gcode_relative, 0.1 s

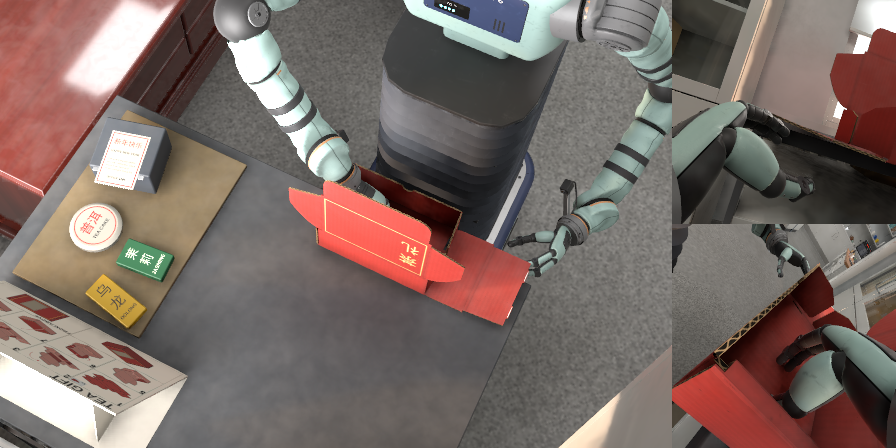R 417 -38 816, 11 0 -99, -1 100 0, 40, tips 13 13 104, 18 65 105, 4 65 105. L 343 244 779, 56 -81 -19, -78 -44 -44, 53, tips 12 -6 104, 18 -72 105, 3 -72 105. Base. Camera 1112 246 2420, -37 -19 -91, -45 89 0

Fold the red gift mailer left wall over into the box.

T1 G91 G1 X0.0 Y0.0 Z0.0 A0.0 B0.0 C0.0 S41.8
T2 G91 G1 X1.2 Y-0.8 Z16.0 A2.8 B-2.4 C-2.2 S53.3
